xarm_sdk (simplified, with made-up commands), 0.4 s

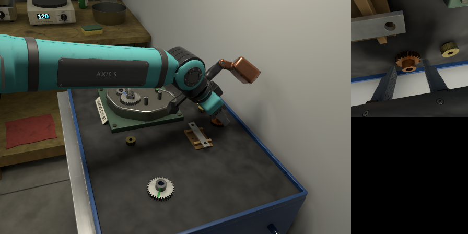R 802 -86 987, 62 -10 -78, 15 99 0, 48. Camera 271 -518 1467, 52 61 -60, 80 -60 8
arm.set_servo_cartesian([801.8, -86.3, 987.5, -179.7, 39.1, 171.7])
arm.set_gripper_position(371)

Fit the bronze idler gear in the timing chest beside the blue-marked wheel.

arm.set_servo_cartesian([802.3, -86.4, 986.0, -179.7, 39.1, 171.7])
arm.set_gripper_position(62)
